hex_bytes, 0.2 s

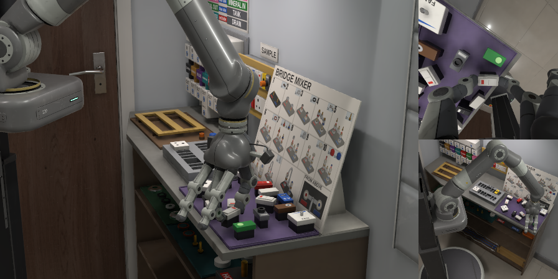R 43 578 1336, -3 100 -3, -66 -4 -75, 40, tips 0 -33 175, 30 122 159, 0 31 177, -30 122 159. Base. Camera 633, 0 30 95, 100 0 0

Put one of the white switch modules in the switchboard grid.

7A47AB66B800800800D808008957BC8007B182F80073478C8007B8841800800800
